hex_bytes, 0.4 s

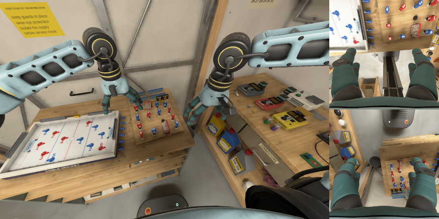R 147 316 255, 0 100 0, -99 0 -17, 112, tips 19 -66 131, 19 66 131, -19 66 131, -19 -66 131. L -163 317 305, 0 100 0, 99 0 17, 112, tips 19 66 131, 19 -66 131, -19 -66 131, -19 66 131. Base. Head -10 48. Camera 605, 0 74 67, 100 0 0

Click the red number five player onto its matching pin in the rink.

7FD8008018008008000008008008008008008008008008008008008008038008018008008000008008008008008008008008008008008008008FA7E94F2800800
